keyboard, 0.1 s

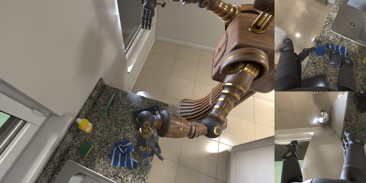R 63 548 880, 0 100 0, -36 0 -93, 126, tips 0 -75 145, 23 74 147, 0 74 147, -23 74 147. L 13 789 70, -1 84 -55, -100 0 1, 26, tips 0 24 145, 23 -84 143, 0 -20 146, -23 -78 145. Camera 1971, -4 86 50, 100 4 0

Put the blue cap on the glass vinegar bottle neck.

L> d1 s8 x15
